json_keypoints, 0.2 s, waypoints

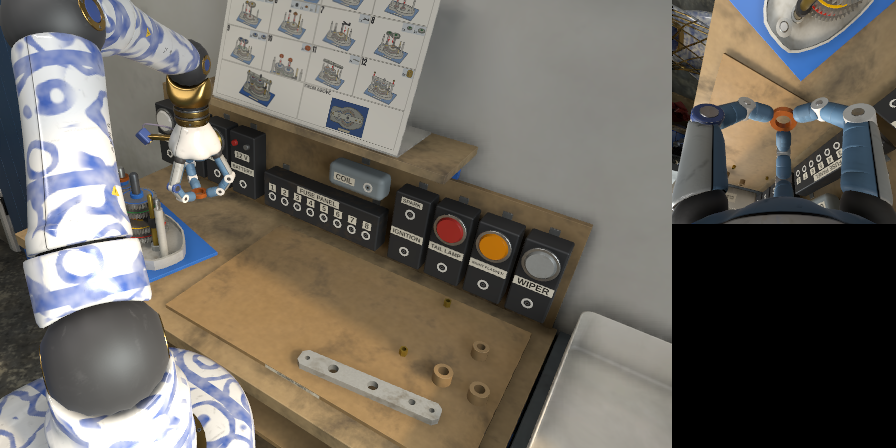R 472 309 173, 0 -1 -100, 100 3 0, 25, tips 0 -21 132, 18 10 132, -18 10 132. Base. Camera -125 -348 685, 72 43 -55, 54 -84 7
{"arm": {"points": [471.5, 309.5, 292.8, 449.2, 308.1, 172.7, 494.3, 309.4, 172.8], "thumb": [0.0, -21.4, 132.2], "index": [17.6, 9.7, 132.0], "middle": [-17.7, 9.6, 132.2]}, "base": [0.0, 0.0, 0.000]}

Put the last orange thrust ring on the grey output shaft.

{"arm": {"points": [467.4, 361.5, 303.5, 453.2, 360.5, 183.4, 483.3, 362.7, 183.6], "thumb": [0.0, -18.8, 129.8], "index": [13.5, 5.9, 129.9], "middle": [-13.5, 7.3, 129.1]}, "base": [0.0, -0.5, 0.000]}
